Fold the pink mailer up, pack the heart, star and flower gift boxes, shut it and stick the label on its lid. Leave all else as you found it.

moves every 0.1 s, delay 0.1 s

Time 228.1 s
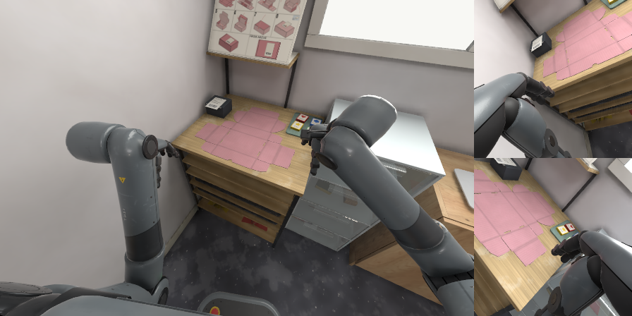C547 R554594340500600499514501599096t517487622i529606624m506607625r482607621e602597262 L445601334500600500486500401096t517513622i529394623m506393625r482393621e447623259

hold
R500497500 L500497500
R500491500e500491500 L500491500e500491500
R500485500e500484499 L500485500e500484498
R500485499e500484498 L500485499e500484497
R500492499e500491499 L500492499e500491498
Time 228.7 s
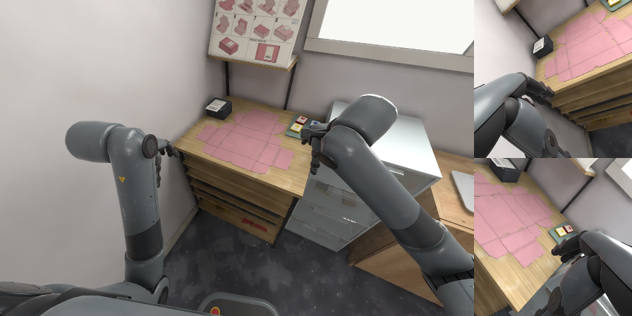C547 R554594340500600499514501599096t517487622i529606624m506607625r482607621e602597262 L446601334500600500486500401096t517513622i529394623m506393625r482393621e447623260

hold
hold
hold
hold
hold
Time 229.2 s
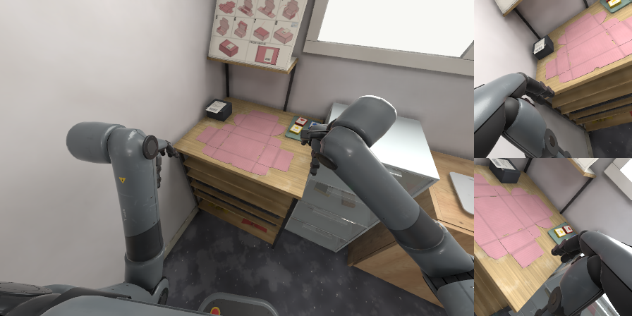C547 R554594340500600499514501599096t517487622i529606624m506607625r482607621e602597262 L446601334500600499486499401096t517513622i529394623m506393625r482393621e447623259

B506500494
B520500481
R501501502 B535499465
L503503506 B545498455
B546498454
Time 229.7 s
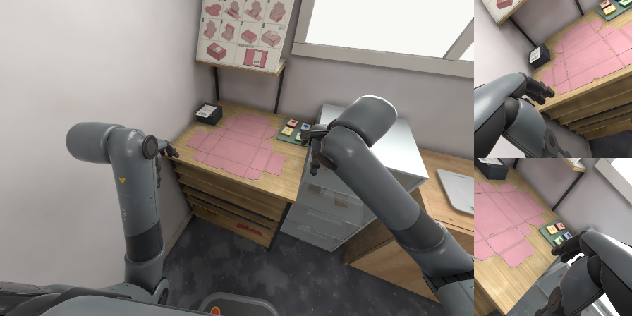C547 R554594340500600499514501599096t517487622i529606624m506607625r482607621e603597262 L446601334500600500486500401096t517513622i529394623m506393625r482393621e447623259

R502501500 B540499463
R500498496 B526499476
hold
R497497496 L497498495
hold
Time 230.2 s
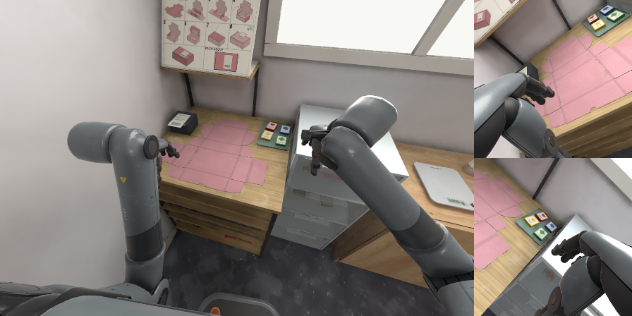C547 R554594340499600499514501599096t517487622i529606623m506607625r482607621e602597262 L446601334500600499486499401096t517513622i529394623m506393625r482393621e447623259

hold
hold
hold
R500499499
hold
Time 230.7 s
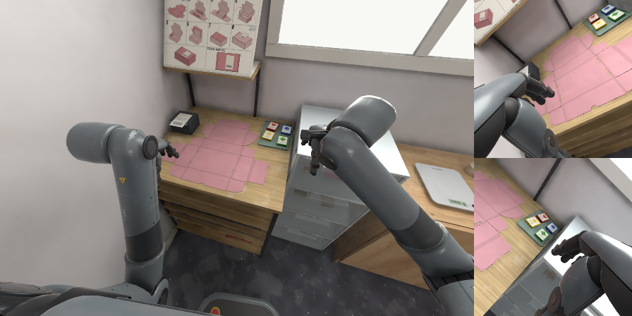C547 R554594340500600499514501599096t517487622i529606623m506607625r482607621e602597262 L445602334500600499486499401096t517513622i529394623m506393625r482393621e447623259

hold
hold
hold
L501501503500501500500
L504503509500503501500
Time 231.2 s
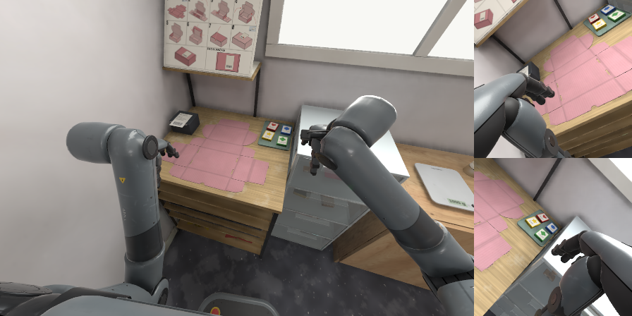C547 R554594340500600499514501599096t517487622i529606623m506607625r482607621e602597262 L446602335500600499485499401096t517513622i529394623m506393625r482393621e447623259

L507505518500505502500e493498508
L510508527500506502500e489497512
L512512534500508503500e488496516
L514516539499509503500e487494519
L514519543499510503500e485492522
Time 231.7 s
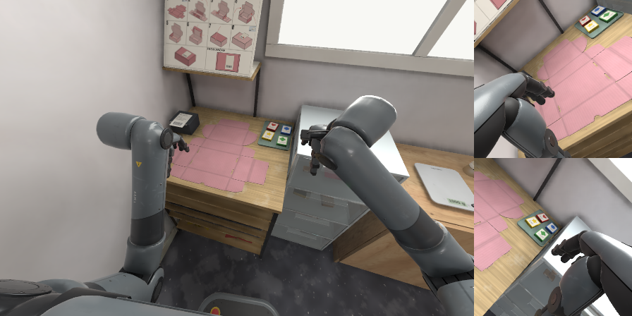C547 R554594340500600499514501599096t517487622i529606623m506607625r482607621e602597262 L451607350495600498472497404096t517513622i529394623m506393625r482393621e441621267

L512522546499510503500e483489523
L508524548498508502500e482487525
L503526548498507501500e481485526
L496527547498505501500e480483525
L489526546499503500500e481481524
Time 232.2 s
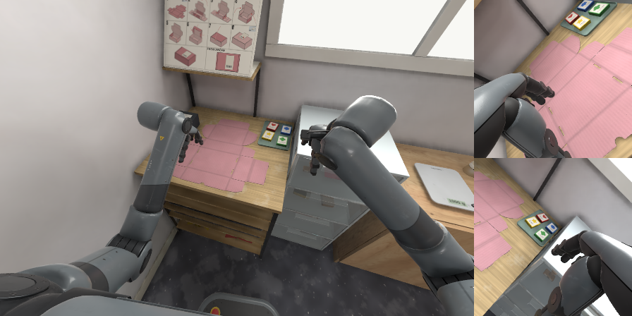C547 R554594340500600499514501599096t517487622i529606623m506607625r482607621e602597262 L454621375491599494459490409096t517513622i529394623m506393625r482393621e432613282

L482523543499501499500e482479523
L475521540499498499500e482479521
L469517536500496498500e483479519
L466513532501495498500e485479516
L466509527501495498500e487480514
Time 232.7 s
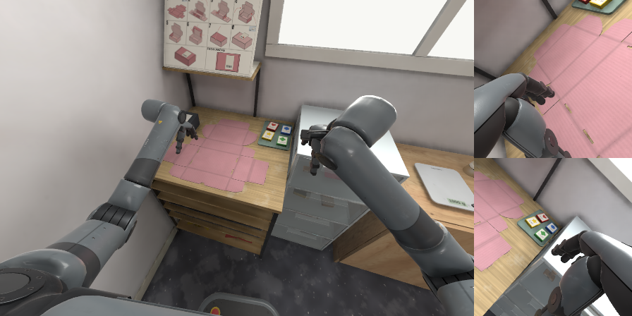C547 R554594340500600499514501599096t517487622i529606623m506607625r482607621e602597262 L440632396493599490462489408096t517513622i529394623m506393625r482393621e423601293

L467505522501494498500e488483511
L470503517502494498500e490486508
L476501512502495498500e493490505
L484500507501497499500e495493503
L492500504
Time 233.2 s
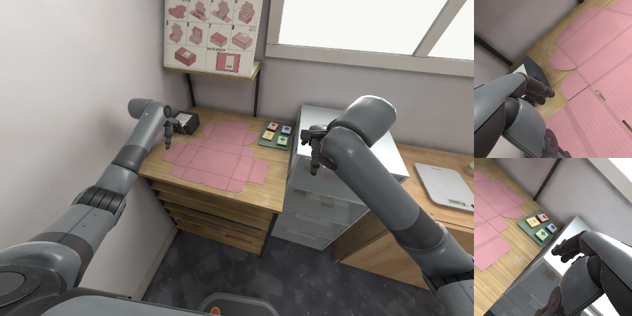C547 R554594340500600499514501599096t517487622i529606623m506607625r482607621e602597262 L427633405498600491470491405096t517513622i529394623m506393625r482393621e419594298

hold
hold
hold
R490515513499501500500 L500503501
R480531527499503500500 L501506503500499500500
R475538533498504500500 L501508504
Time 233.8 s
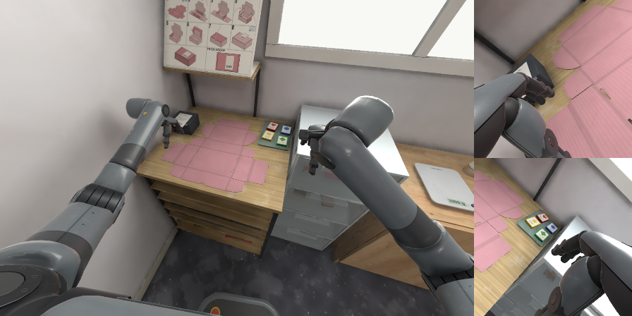C547 R551599344499600498515502599096t517487622i529606623m506607625r482607621e599598265 L426634406497600492471491405096t517513622i529394623m506393625r482393621e419593299

R475538533499503501500 L500508504
R475538532499503501500 L501507504
R476537531499504501500 L502506503
R476537531499504500500 L501507503
R476538532500503500500 L501508503
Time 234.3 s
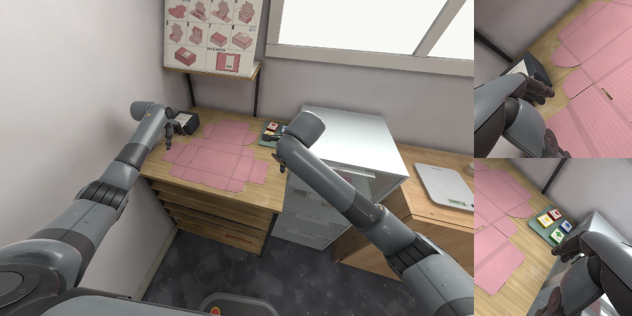C547 R538619361499600494522506597096t517487622i529606623m506607625r482607621e586600275 L426638407497600491471491405096t517513622i529394623m506393625r482393621e421592301

R475538533500503501500 L501508504
R475537532499503501500 L501507504501500500500
R476537531499504500500 L501506503
R478534529500503500500 L500507502
R486521518501502501500 L500504502
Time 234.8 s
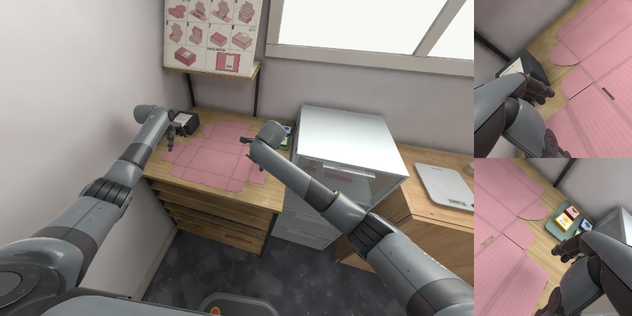C547 R525640378498600491528509596096t517487622i529606623m506607625r482607621e568598285 L427642409497600492471492405096t517513622i529394623m506393625r482393621e423592302

R495507506
hold
L501499499
R500503501500500500500 L500502500
R500515503 L499514504
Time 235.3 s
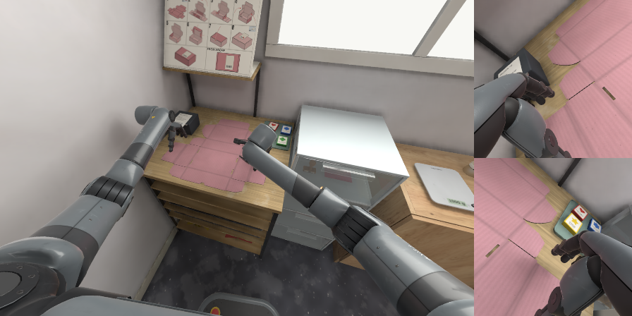C547 R522643381497600492529509595096t517487622i529606623m506607625r482607621e566598286 L427643410497600492471492405096t517513622i529394623m506393625r482393621e423591302

R500526503e496501500 L499525507
R501527502 L499527505
R501521501 L500521502
R500512499 L500511500
hold
